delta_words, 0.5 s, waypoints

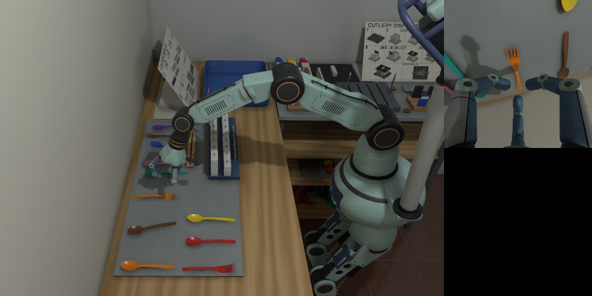R -183 1038 1036, -30 93 -19, -57 -33 -75, 28, tips 0 -22 132, 19 11 133, -19 11 133. Base. Camera 1973, 1 65 76, 100 -2 0

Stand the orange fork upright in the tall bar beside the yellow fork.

R left 42 down 47 near 9 tipaway 13 ccw 8 tipleft 6t500500500i500500500m500500500 B500500500
